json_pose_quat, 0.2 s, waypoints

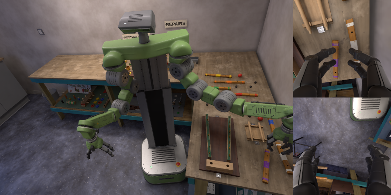R 387 -360 57, 0 0 -100, 0 100 0, 126, tips 18 -74 147, 18 74 147, -18 74 147, -18 -74 147. L 488 614 85, 0 -1 -100, 50 87 -1, 32, tips 18 24 146, 18 -24 147, -18 -24 147, -18 24 146. Base. Camera 1013 55 955, -78 -8 -62, 2 99 -15
{"right": {"position": [0.387, -0.360, 0.057], "rotation": [0.001, 0.000, -1.000, 0.000], "gripper": 0.126, "thumb": [0.018, -0.074, 0.147], "index": [0.018, 0.074, 0.147], "middle": [-0.018, 0.074, 0.147], "ring": [-0.018, -0.074, 0.147]}, "left": {"position": [0.488, 0.614, 0.085], "rotation": [0.001, -0.258, -0.966, 0.004], "gripper": 0.032, "thumb": [0.018, 0.024, 0.146], "index": [0.018, -0.024, 0.147], "middle": [-0.018, -0.024, 0.147], "ring": [-0.018, 0.024, 0.146]}, "base": [0.000, 0.000, 0.000]}

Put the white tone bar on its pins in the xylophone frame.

{"right": {"position": [0.387, -0.360, 0.058]}, "left": {"position": [0.473, 0.661, 0.074], "rotation": [0.000, -0.134, -0.991, -0.001], "thumb": [0.018, 0.024, 0.147], "ring": [-0.018, 0.024, 0.147]}}
